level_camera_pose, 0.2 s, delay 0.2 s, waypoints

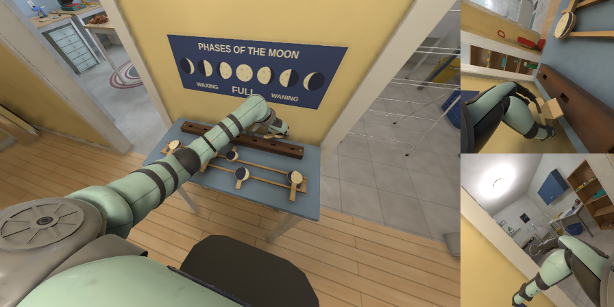R 352 30 239, -29 5 96, 96 3 29, 81, tips 13 -10 103, 18 89 104, 3 90 105. L 178 490 453, 13 90 41, -95 0 31, 34, tips 13 -8 105, 13 -70 105, 5 -38 53. Base. Head 20 46. Camera 1347, -4 81 59, 100 5 0
R588508310471505596596503529081t500500500i500500500m500500500 L544622363513590541405500531034t500500500i500500500m500500500 B500500500 E500500

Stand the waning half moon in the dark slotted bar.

R588507310471505596596503528081 L540621348505580559401497513019t501488499i501511499 B501500500 E499498
